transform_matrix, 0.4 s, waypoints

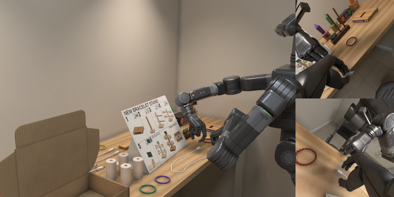R 435 12 57, 5 2 -100, -99 12 -5, 31, tips 15 24 124, 24 70 125, 6 70 125, -10 40 66, -22 39 60. L 307 7 23, -3 0 -100, -95 32 3, 6, tips 15 -35 124, 24 -57 125, 7 -56 125, -10 -43 56, -22 -42 51. Base. Camera -165 1416 604, 53 -82 -22, -84 -55 1
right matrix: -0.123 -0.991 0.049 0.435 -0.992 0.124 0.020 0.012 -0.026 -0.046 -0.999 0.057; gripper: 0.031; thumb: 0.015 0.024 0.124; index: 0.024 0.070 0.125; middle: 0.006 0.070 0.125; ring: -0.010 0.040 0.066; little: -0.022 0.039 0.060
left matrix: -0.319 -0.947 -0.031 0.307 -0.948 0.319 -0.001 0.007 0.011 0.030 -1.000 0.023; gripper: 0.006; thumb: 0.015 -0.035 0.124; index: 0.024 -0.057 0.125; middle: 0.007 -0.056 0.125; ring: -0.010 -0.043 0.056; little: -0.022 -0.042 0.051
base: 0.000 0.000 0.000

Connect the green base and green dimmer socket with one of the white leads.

right matrix: -0.121 -0.992 0.031 0.429 -0.992 0.122 0.016 0.017 -0.019 -0.029 -0.999 0.053; gripper: 0.026; thumb: 0.015 0.028 0.124; index: 0.024 0.066 0.125; middle: 0.006 0.065 0.125; ring: -0.010 0.040 0.067; little: -0.021 0.039 0.060
left matrix: -0.319 -0.947 -0.031 0.307 -0.948 0.319 0.000 0.007 0.010 0.030 -1.000 0.023; gripper: 0.000; thumb: 0.016 -0.044 0.121; index: 0.023 -0.052 0.124; middle: 0.006 -0.051 0.123; ring: -0.010 -0.044 0.055; little: -0.021 -0.041 0.051
